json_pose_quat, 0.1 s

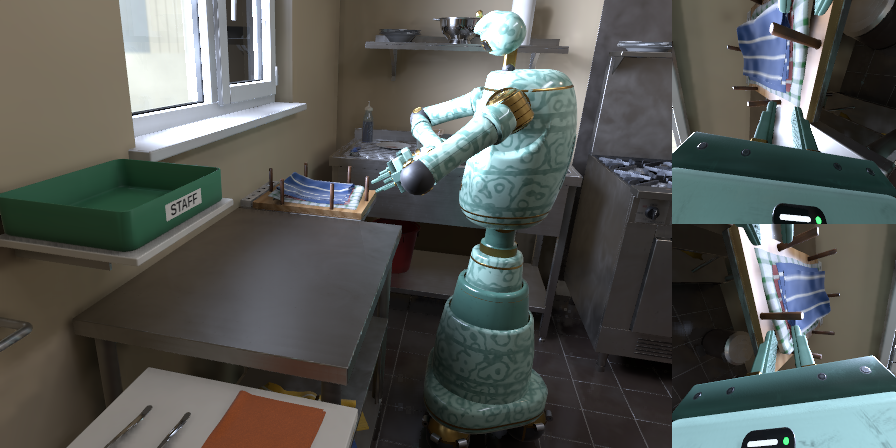R 418 -40 986, 84 16 -52, 51 9 85, 22. L 425 76 984, 84 -15 -52, -51 9 -85, 22. Base. Camera 175 1653 1413, 23 -91 -34, -97 -25 3
{"right": {"position": [0.418, -0.040, 0.986], "rotation": [0.311, 0.560, 0.669, 0.378], "gripper": 0.022}, "left": {"position": [0.425, 0.076, 0.984], "rotation": [0.316, -0.561, 0.667, -0.375], "gripper": 0.022}, "base": [0.000, 0.000, 0.000]}

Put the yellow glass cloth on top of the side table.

{"base": [-0.007, 0.023, 0.002]}
